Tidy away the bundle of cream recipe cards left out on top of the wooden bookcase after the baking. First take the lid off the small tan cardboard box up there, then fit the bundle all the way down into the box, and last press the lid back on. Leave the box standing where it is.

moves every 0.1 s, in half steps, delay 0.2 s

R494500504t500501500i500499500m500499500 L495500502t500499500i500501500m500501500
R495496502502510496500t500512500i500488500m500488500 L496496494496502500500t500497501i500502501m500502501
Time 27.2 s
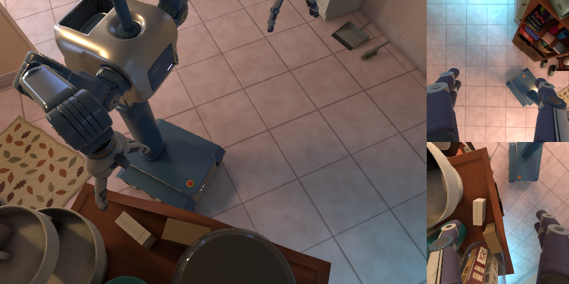C562 R450659311496600501547501588126t500425646i512574647m488574647e397636367 L560673442516594468407503464126t500575645i512426647m488426647e474629501

R503504499504526495500 L494500480491506500500t500493503i500505502m500505502
R512512492507544494500t500511499i500489499m500489499 L492502459484512502500t500498501i500502501m500502501
R520516485508558492500t500507499i500491499m500491499 L491504441479516504500t500501499i500500499m500500499
R525518483508566492500t500506500i500496500m500496500 L491506431474520504500
R527520483508572491500i500499500m500499500 L490508423472522505500
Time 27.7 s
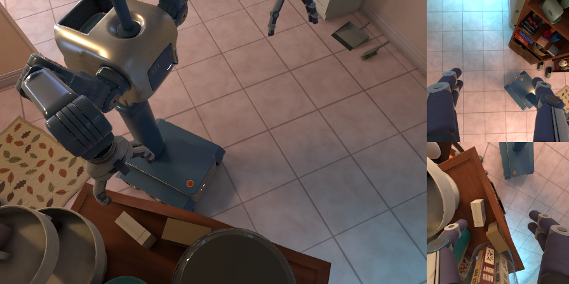C562 R452660309502600505569495572104t500439645i512559647m488559647e399638364 L559673435512590459404499471125t500571647i512429648m488429648e476629499

R523518486508570491500t500503502i500493501m500493501 L490506423472522505500
R523516488509572489500t500501500i500497500m500497500 L488506423469522506500
R522516485509572489500i500499500m500499500 L487506425470522504500
R523516486508572491500t500510500i500493500m500493500 L487506425470522504500
R523518486508574491500t500500499i500500499m500500499 L484508421468522503500
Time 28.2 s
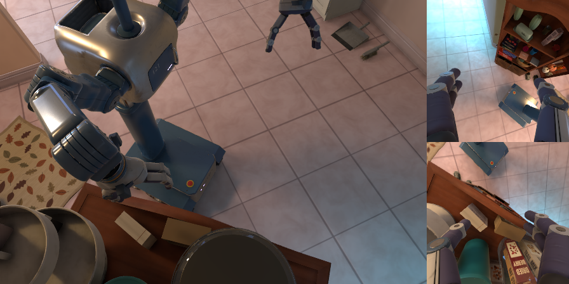C562 R461664304514599508597485517094t500443646i512554647m488554647e402640360 L557675414498578437401490491126t500573645i512428646m488428646e482632492

R523518486508572491500t500507500i500494500m500494500 L484508423467520505500
R522518485509572489500t500496499i500504500m500504500 L481508424465518504500
R521518487512570488500 L480506426466518503500
R518518488516570489500 L478508425466518503500
R516520488518572488500 L475508422465518504500
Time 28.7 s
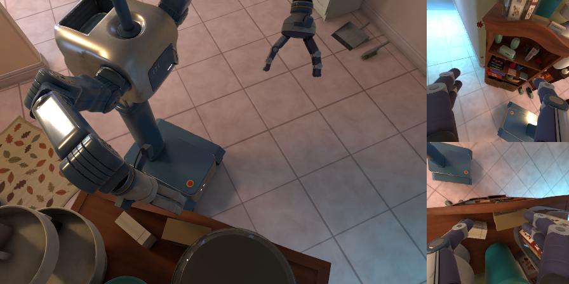C562 R469668299526596503587478455090t500446646i512553647m488553647e401641358 L554677393483557420402487512126t500573645i512428646m488428646e488637483

R515522487520570489500 L475508423465516504500
R512522488523570488500 L472510424465516504500
R507522488523566488500 L471508426466516503500
R507522488525566487500 L469508427464516502500
R507522488525566487500 L470508430464514502500
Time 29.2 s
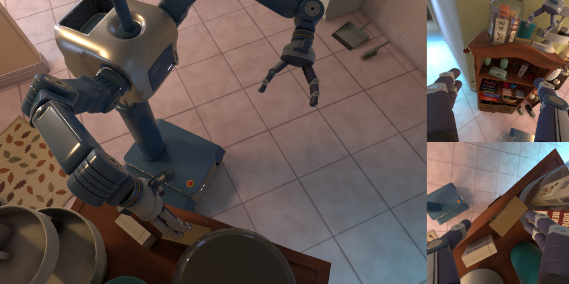C562 R475674294537593501542485410094t500444645i512555647m488555647e399643356 L549679372469531410405490530126t500573645i512428646m488428646e494646470

R507524488528566486500 L469510432465512504500
R507522490525562487500 L472512440472512505500
R503518493523554488500 L473514451476510505500
R500512496517540492500 L480510467483506504500
R497508501511530494500 L482510481488504503500
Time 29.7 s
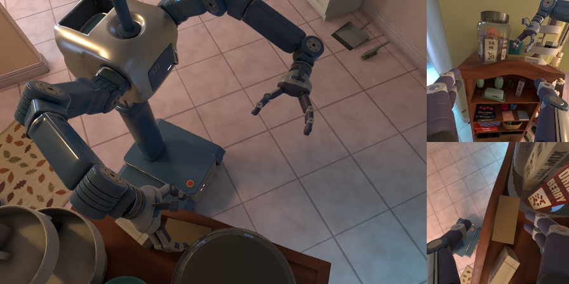C562 R479679290547588499489505401094t500444645i512555647m488555647e394645353 L543681355458507409409497542126t500573645i512428646m488428646e499659458

R495504502505516498500 L485506495
L488510503498502504500
R493500506500502500500
hold
hold
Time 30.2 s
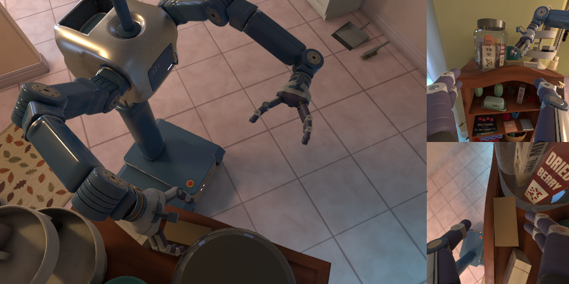C562 R479680289549587497475510404094t500444645i512555647m488555647e393646353 L542681351456500410410500544126t500573645i512428646m488428646e500663456

hold
hold
hold
R489498506 L487510510
hold
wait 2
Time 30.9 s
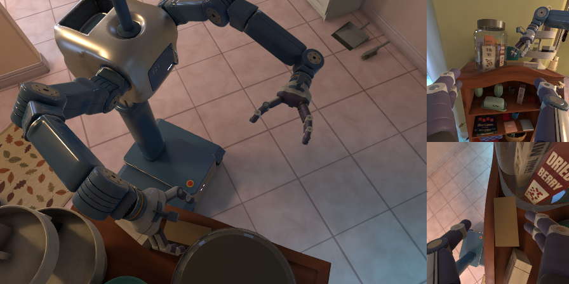C562 R479680290549587497475510404094t500444645i512555647m488555647e392646353 L542680351456500410410500544126t500573645i512428646m488428646e500663456

hold
R494516493t500509500i500495500m500495500
R495532482t500515500i500489500m500489500
R495540482i500489500m500489500
R494542489t500507500i500489500m500489500
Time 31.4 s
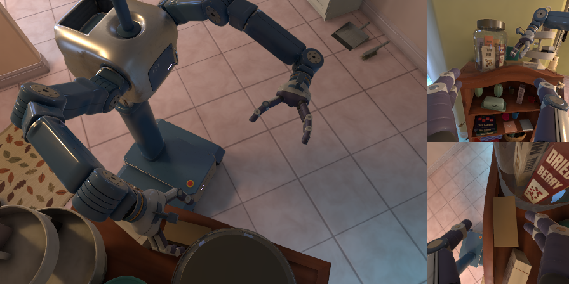C562 R480683288549587497475510404083t500451645i512551647m488551647e393647352 L542680352456500410410500544126t500573645i512428646m488428646e500663456

R492534499i500488500m500488500
R489524504t500502500i500488500m500488500
R490512507t500504500i500488500m500488500
Rt500511500i500495500m500495500
Rt500512500i500495500m500495500
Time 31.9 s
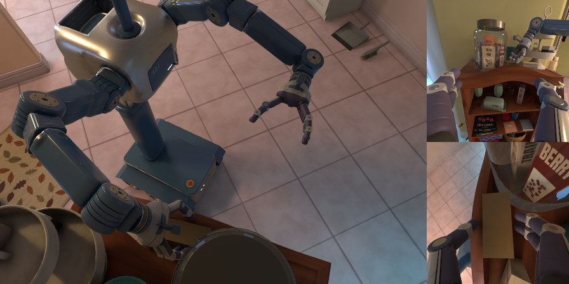C562 R480691286549587497475510404058t500459645i512534647m488534647e391649349 L542680351456500410410500544126t500573645i512428646m488428646e500663456

Rt500501500i500499500m500498500
Rt500502499i500494499m500494499
Rt500508497i500489497m500489497
Rt500514497i500488497m500487497
Rm500489497
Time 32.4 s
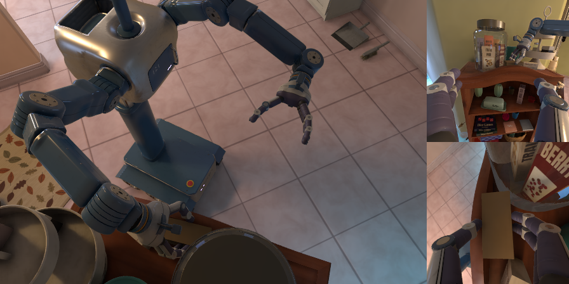C562 R480691286549587497475510404048t500465645i512529646m488530647e391649349 L542680351456500410410500544126t500573645i512428646m488428646e500663456

Rt500517496i500488497m500486497
Ri500487497
R489496504500504500500
R490490507500508500500
R493488512502512501500
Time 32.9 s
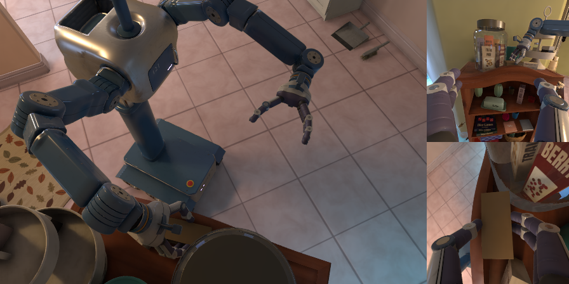C562 R480691286549587496475510404046t500466645i512528646m488529646e391649349 L542680351456500410410500544126t500573645i512428646m488428646e500663456

R495492517502512501500
R495494515500510500500
R493492512
R492492508
hold
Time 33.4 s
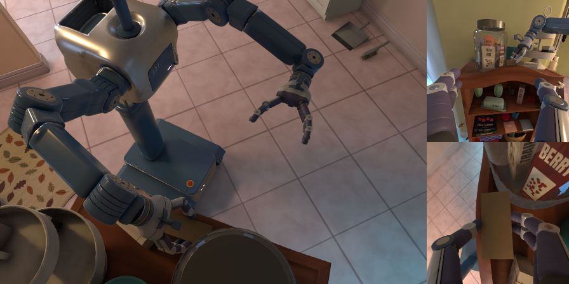C562 R480689288548587492467510406046t500466645i512528646m488529646e390647351 L542680351456500410410500544126t500573645i512428646m488428646e500663456

hold
hold
hold
R488498501
R488494497
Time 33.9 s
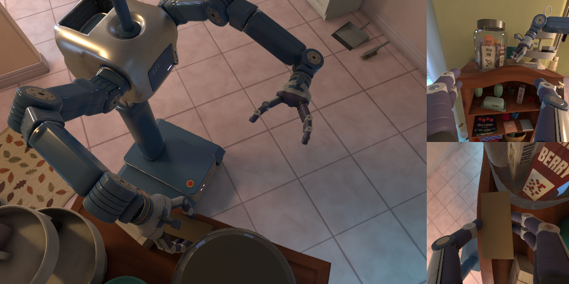C562 R481688288548587493467510406046t500466645i512528646m488530646e390647352 L542680351456500410410500544126t500573645i512428646m488428646e500663456

R491480500
R500466511501504498500
R525464533499514497500
R548470554498520495500
R566478568498516495500
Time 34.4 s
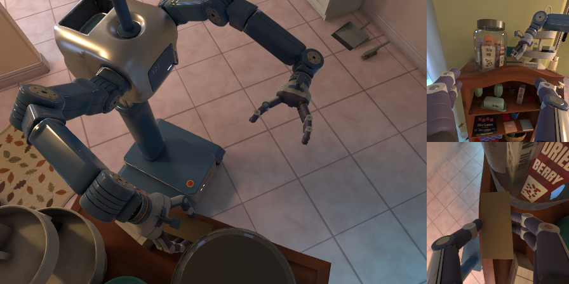C562 R483683289549587491464511407046t500466645i512528646m488529646e393645354 L542680351456500410410500544126t500573645i512428646m488428646e500663456

R573484571499510497500
R578492571
R579494569501502498500
R579494569
R576492570
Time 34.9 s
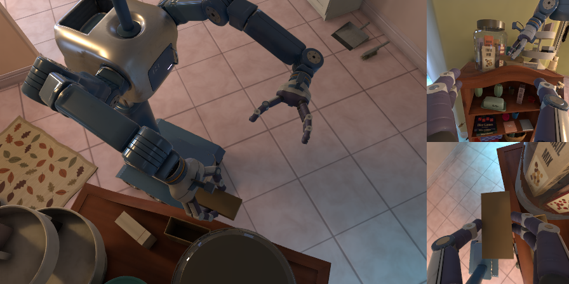C562 R501679304549586485456510410046t500466645i512528646m488529646e401638364 L542680351456500410410500544126t500573645i512428646m488428646e500663456

R575492572
R577492573
R574494576
R570496579 L490514507
R559496585
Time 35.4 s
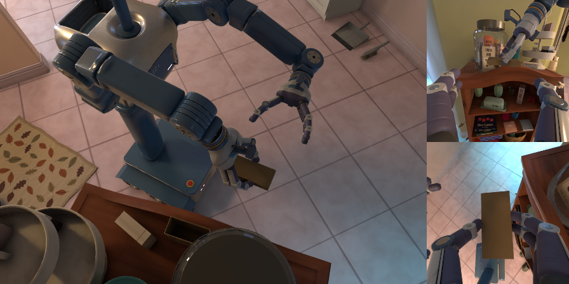C562 R524678324549586485456510411046t500466645i512528646m488529646e422634379 L542680351456500410410500544126t500573645i512428646m488428646e500663456

R548496589
R535494581
R526496570
R517498551
R510498533
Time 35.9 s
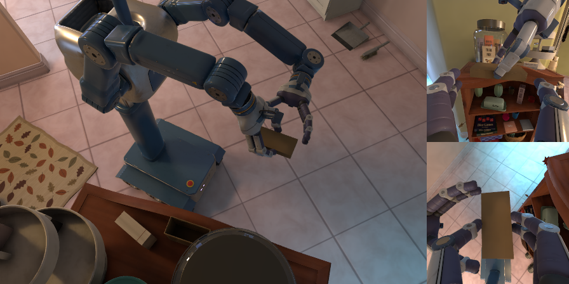C562 R537677344549586485456510411046t500466645i512528646m488529646e431634393 L542680351456500410410500544126t500573645i512428646m488428646e500663456

R502498516500498500500
hold
hold
R495498502
Lt500495500i500507500m500507500
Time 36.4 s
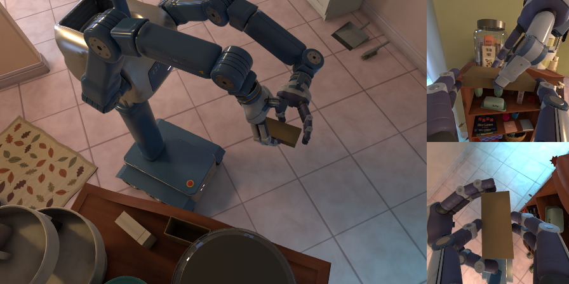C562 R539677347549586486457510410046t500466645i512528646m488529646e432634395 L542681351456500410410500544126t500573645i512428646m488428646e500663456

Lt500488500i500513500m500513500
Lt500488500i500512500m500512500
Lt500490500i500505500m500505500
Lt500499500m500505500
Lt500500502i500505501m500503501
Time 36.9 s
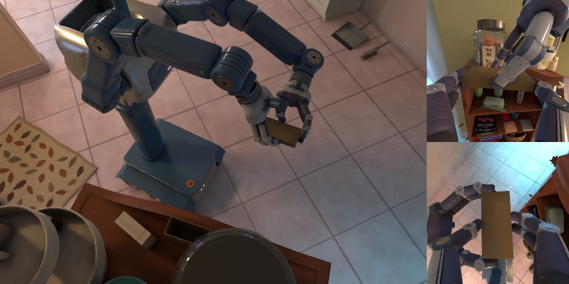C562 R539677347550586486457510410046t500466645i512528646m488529646e432634395 L542680351456500410410500544107t500563645i512439646m488440647e500663456

Lt500494503i500511502m500508502
Lt500487503i500514502m500510502
Li500512501m500509501
Lt500485501i500515501m500509500
Lt500485501i500516501m500506499
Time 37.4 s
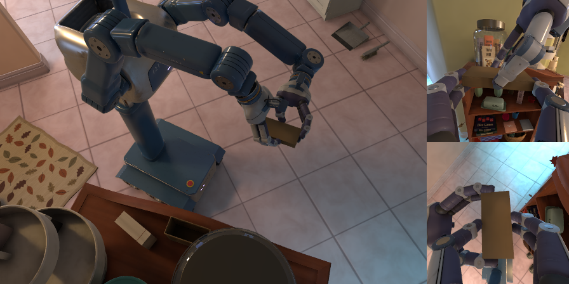C562 R539677347550586486457510410046t500466645i512528646m488529646e432634395 L542680351456500410410500544101t500563647i512440647m488450648e500663456

Li500517501m500505499
hold
Lt500490501i500515501m500498500
Lt500493501i500512501m500495500
Rt500512498i500490498m500489498 Lt500497501i500509501m500492500
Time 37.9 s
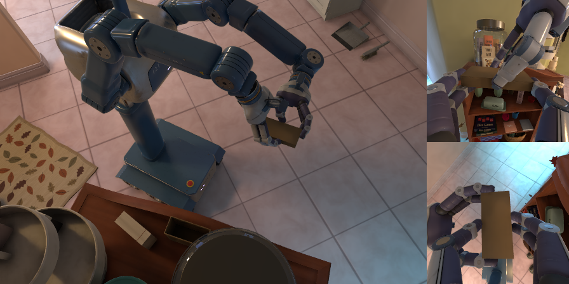C562 R539677347550586486457510410046t500466645i512528646m488529646e432634395 L542680351456500410410500544097t500562646i512439646m488456647e500663456

Rt500504499i500497499m500496499 Lt500498501i500508501m500493500
Rt500499500i500501500m500501500 Lt500498501i500507501m500494500
Rt500497500i500503500m500503500
Rt500495500i500505500m500505500 Lt500493501i500508501m500500499
Rt500483500i500521500m500520500 Lt500489502i500511501m500504500
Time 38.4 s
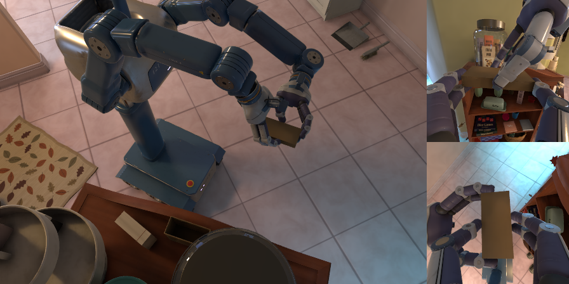C562 R539677347550586486457510410050t500464645i512530646m488531647e432634395 L542681351456500410410500544104t500565646i512440646m488447648e500663456

Rt500471500i500530500m500529500 Lt500484502i500516501m500509500
Rt500478500i500527500m500526500
Lt500485501i500519501m500507500
Rt500497500 Lt500489501i500517502m500502500
Lt500493501i500515502m500498500
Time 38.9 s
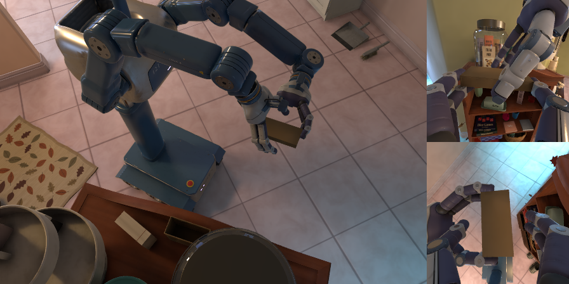C562 R539677347550586486457510410105t500438645i512560647m488560647e432634395 L542681351456500410410500544097t500561646i512438646m488455647e500663456

Rt500499500 Lt500496501i500514502m500495500
Lt500497500i500512501m500494499
Lt500498500
R494496504 Lt500498500i500510501m500496499
R492480503 Lm500497500
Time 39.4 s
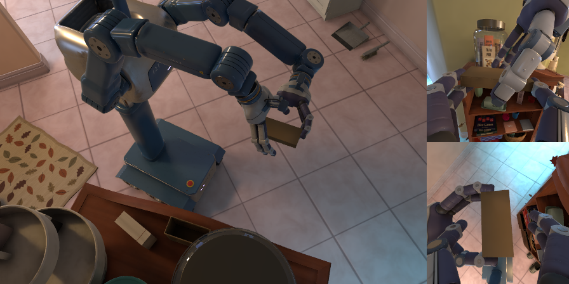C562 R539677347550586486457510410108t500437645i512562647m488562647e432634395 L542680351456500410410500544101t500563645i512439646m488451647e500663456

R486462498500498500500 Li500508501
R465458480498492505500 Lt500497501i500507501m500498500
R443466460496486514500
R426480446493480521500 Lt500496501i500508501m500501500
R415492439493474525500 Lt500493501i500509501
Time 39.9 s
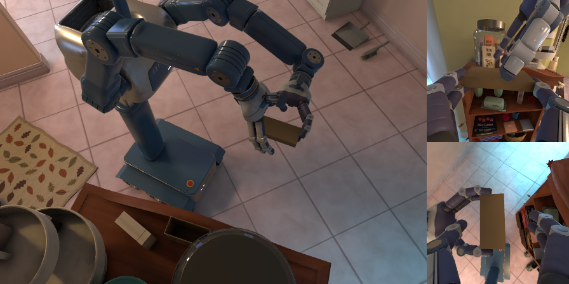C562 R533670343547588487461507408108t500437645i512562647m488562647e430634391 L542680352456500410410500544104t500565645i512440646m488447647e500663456

R413500440492470529500 L489514506t500492501i500510501m500503500
R412506446490466533500
R413510453488464536500
R416512459488462536500 Lt500494501m500500501
R416514459488462538500 Lt500495501i500509501m500499500
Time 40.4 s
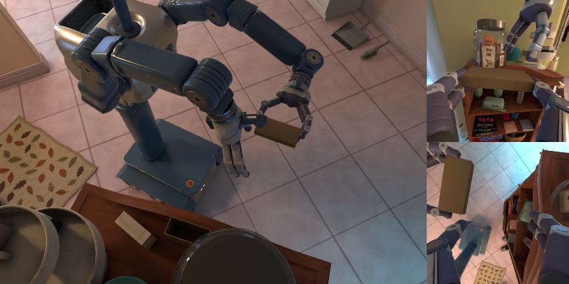C562 R514670329529595490484495401108t500437645i512562647m488562647e427635381 L542681351456500410410500544102t500563645i512440646m488450647e500663456

R415516460489462539500 Lt500496501m500498500
R415516460489462539500 Lt500496501i500508501
R417516461488462536500 Lt500497501
R417514461488462536500 Lm500499500
R416514463488462538500 Lt500496501
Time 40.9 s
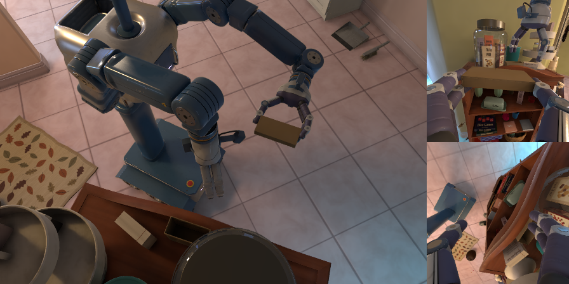C562 R494673318501599486521486403108t500437645i512562647m488562647e425637375 L542681351456500410410500544103t500564645i512440646m488448647e500663456

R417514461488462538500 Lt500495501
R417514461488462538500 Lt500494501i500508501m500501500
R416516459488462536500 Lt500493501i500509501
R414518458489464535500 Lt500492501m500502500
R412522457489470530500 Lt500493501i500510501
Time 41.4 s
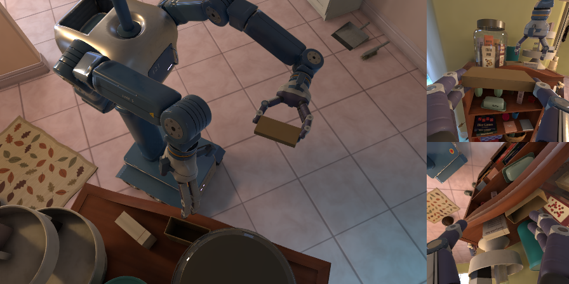C562 R471678306475592471559491420108t500437645i512562647m488562647e416635373 L542681351456500410410500544103t500564645i512440646m488448647e500663456

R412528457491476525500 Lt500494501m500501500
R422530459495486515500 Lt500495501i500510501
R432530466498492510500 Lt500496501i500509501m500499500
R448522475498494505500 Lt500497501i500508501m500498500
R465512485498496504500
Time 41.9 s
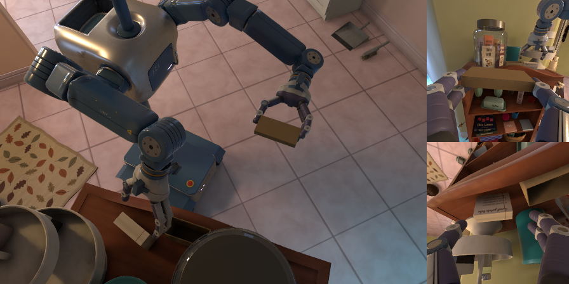C562 R452685294465585460574499433108t500437645i512562647m488562647e401636367 L542681351456500410410500544102t500564645i512440646m488449647e500663456

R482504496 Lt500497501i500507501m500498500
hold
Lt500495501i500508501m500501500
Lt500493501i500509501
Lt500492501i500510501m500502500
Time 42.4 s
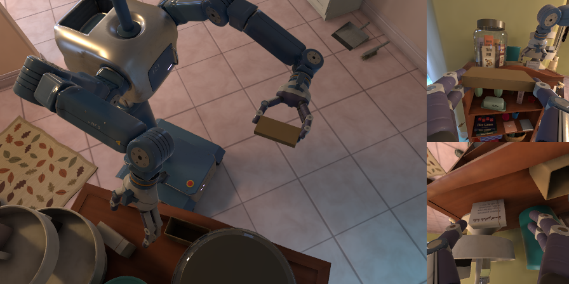C562 R449686292465584459576500435108t500437645i512562647m488562647e397637365 L542681351456500410410500544104t500564645i512440646m488447647e500663456

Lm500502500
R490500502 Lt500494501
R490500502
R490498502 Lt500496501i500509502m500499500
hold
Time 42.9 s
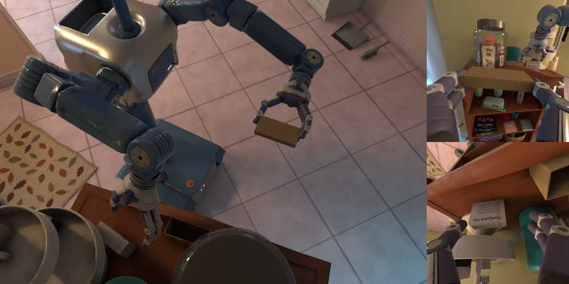C562 R448687292465584459576500435108t500437645i512562647m488562647e396637364 L542681351456500410410500544102t500563645i512440645m488450647e500663456

Lt500497501i500508502m500498500
Li500508501
R490502502496502505500t500498500i500502500m500502500 Lt500496501
R488506503488502512500 Lt500493501i500509501m500501500
R483510504481502518500 Lt500491501i500510501m500502500
R481512505475504522500
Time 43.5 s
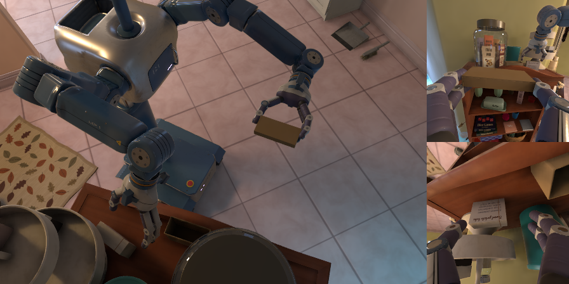C562 R447687292461581456575501434111t500435645i512563647m488563647e397637365 L542681351456500410410500544103t500564645i512440646m488448647e500663456

R475514502472504525500 Lt500493501
R471518501474502526500 Lt500494501
R463520499474500526500 Lt500495501i500510501m500499500
R459520495474498524500 Lt500496501i500509501
R458520490481498518500 Lt500497501m500498500
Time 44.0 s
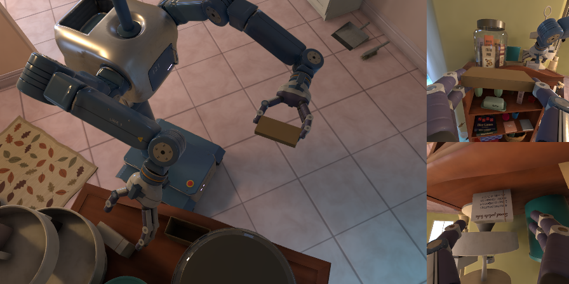C562 R442691291446559441574501433112t500435645i512564647m488563647e398637365 L542681351456500410410500544102t500563645i512440646m488450647e500663456

R462516483489498510500 Li500508501
R467512481496500505500 Lt500497501
R471510481 Lt500495501
R480504487 Lt500494501i500509501m500501500
Lt500493501
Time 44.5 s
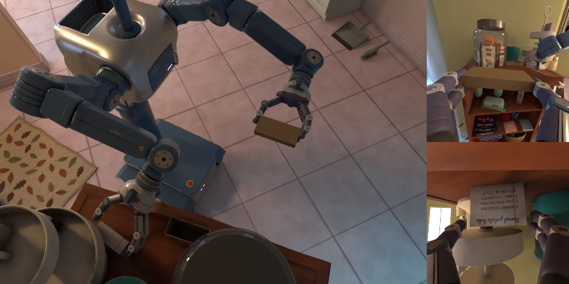C562 R435695287442548434575501434112t500435645i512564647m488563647e393641359 L542681351456500410410500544103t500564645i512440646m488448647e500663456

R490498502 Lt500492501i500510501m500502500
Lt500493501
hold
Rt500514500i500488500m500489500 Lt500495501i500510501m500499500
R492498503 Lt500496501i500509501
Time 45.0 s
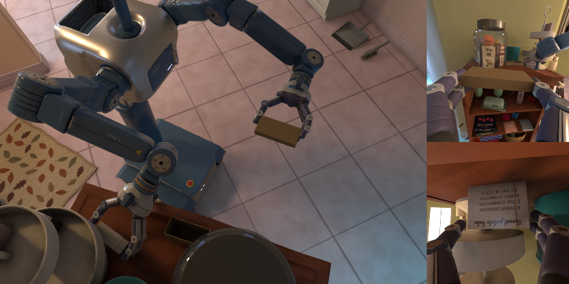C562 R434695286442548434575501434112t500435645i512564647m488563647e392642358 L542681351456500410410500544102t500563645i512440646m488449647e500663456

R494496504i500488500m500489500
Rt500503500i500495500m500501500 Lt500497501i500508501m500498500
Rt500501502i500495501m500496501
Rt500511502i500489501m500489501
R490498502t500519501i500484500m500482500 Lt500495501i500508501m500501500
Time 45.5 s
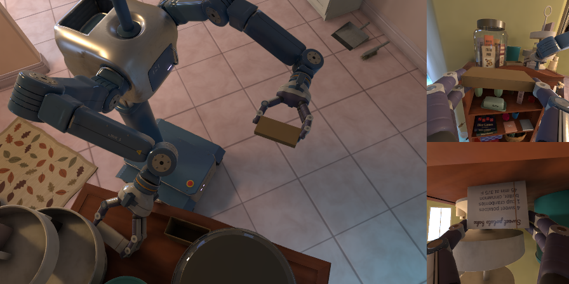C562 R434695286442548434575501434094t500444646i512554647m488556647e392642358 L542681351456500410410500544103t500564645i512440646m488448647e500663456

Rt500520500i500485500m500485500 Lt500492501i500509501m500502500
Rt500522499i500481499m500482499 Li500510501
R497494503 Lm500502500
R507484505m500481499 Lt500494501m500501500
R522478505 Lt500495501
R536480507 Lt500496501i500509501m500499500
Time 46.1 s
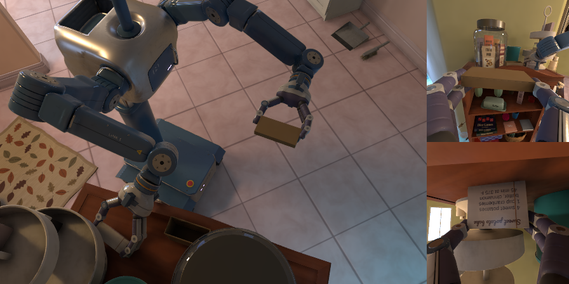C562 R435694286442548434575501434091t500445646i512552647m488554647e394641359 L542681351456500410410500544102t500563645i512440646m488449647e500663456

R547480507 Li500508501m500498500
R549474508 Lt500497501
R543460506498498499500 Lm500498500
R531444505498496499500
R522434505 Lt500495501m500501500
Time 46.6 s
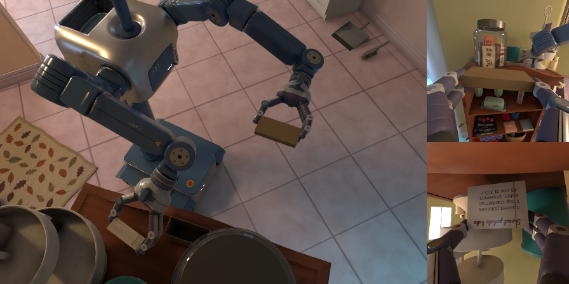C562 R448688287442548434575501434091t500445646i512552647m488554647e409637367 L542681351456500410410500544103t500564645i512440646m488448647e500663456

R517428505501496498500 Lt500494501i500509501
R526432505499492497500 Lt500493501m500502500
R540444502497488497500
R556464503497484497500
R565480502498480495500
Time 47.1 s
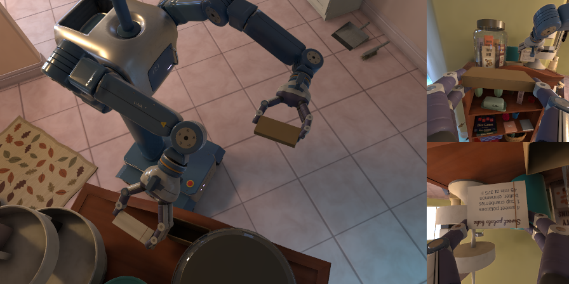C562 R455674288446548431578500438091t500445646i512552647m488554647e413634372 L542680351456500410410500544102t500564645i512440646m488449647e500663456

R566492505498480495500 Lt500495501m500499500
R562496503496480494500 Lt500496501i500508501
R554500506497482497500
R544506508499488497500 Lt500496501m500499500
R535508511
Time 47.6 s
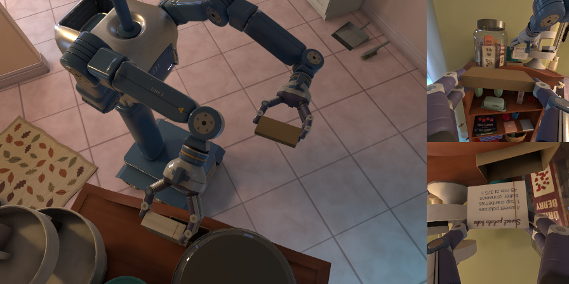C562 R475670288461548422588495453090t500445646i512552647m488554647e423635378 L542681351456500410410500544103t500564645i512440646m488449647e500663456

R520508509 Lt500496501
R509504508
Lt500495501
hold
Lt500494501i500509501m500501500
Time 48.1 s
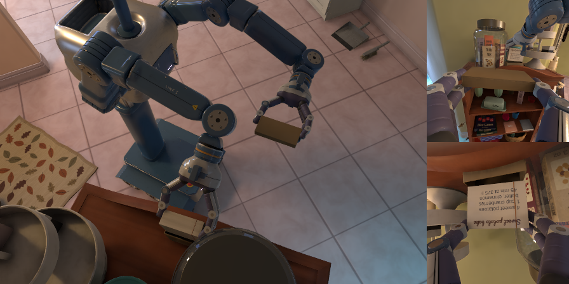C562 R481672289463549421589495455090t500445646i512552647m488554647e428636380 L542681351456500410410500544103t500564645i512440646m488448647e500663456

hold
R493500501
R494504499501498498500
R492506499501496498500 Lt500495501
R491506500
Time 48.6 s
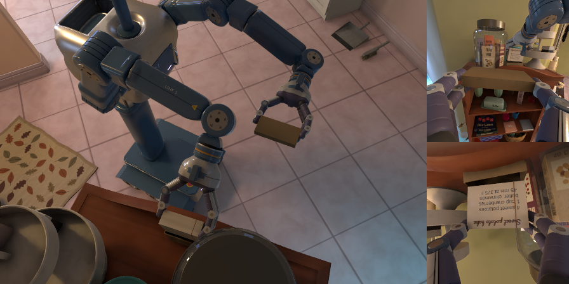C562 R481673289464549421589495455090t500445646i512552647m488554647e427636380 L542681351456500410410500544102t500564645i512440646m488449647e500663456

R492506503 Li500508501m500499500
R491508505 Lt500496501
R493510506
R495512502501500503500
R493498501500500500500 L489512506t500495501
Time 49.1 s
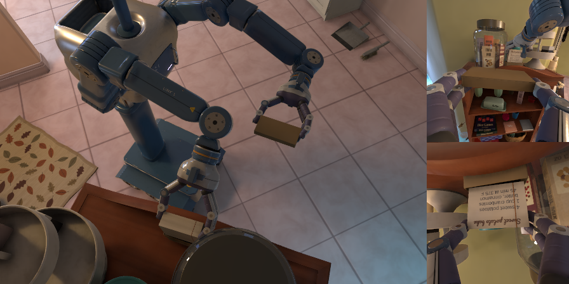C562 R480675289465549420590494457090t500446646i512552647m488554646e426635379 L542680351456500410410500544103t500564645i512440646m488448647e500663456

hold
hold
hold
hold
R495498502501500498500
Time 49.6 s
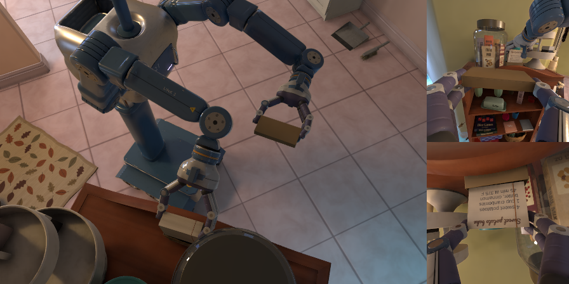C562 R480675289465549420590495457091t500446646i512553647m488554646e426635380 L542680351456500410410500544103t500564645i512440646m488448647e500663456

Li500509502m500501500
R493496501 Lt500494501
R495492502503500499500
R497488503503502497500 Li500510501
R497488503504502495500 Lt500493501m500501500
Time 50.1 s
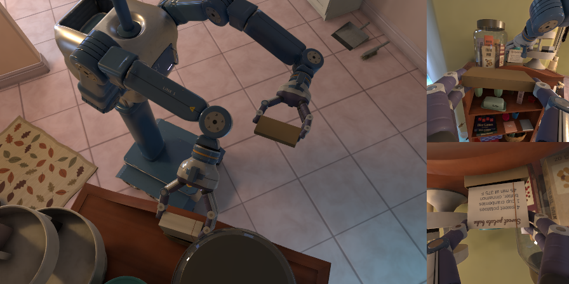C562 R480674289465550421590495457091t500446646i512553647m488554646e426635380 L542680351456500410410500544102t500564645i512440646m488449647e500663456

R497490503504502495500
R497492503506500496500
R497494503504500495500 Lt500494501
Lt500495501i500510501
Lt500496501m500499500
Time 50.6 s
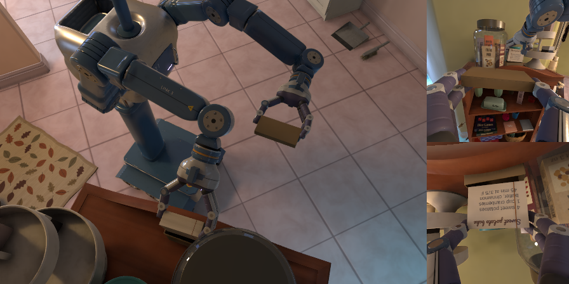C562 R481673289466554423590494456091t500446646i512553647m488554646e426636379 L542680351456500410410500544102t500563645i512440646m488449647e500663456

Li500509501
Lt500496501i500508501
Lt500496501m500499500
hold
R494496504 Lt500495501
hold
Lt500494501i500509501m500501500
hold
Lt500493501
R494498504
R492500503499502502500 Lt500494501
R489502500 Lt500495501
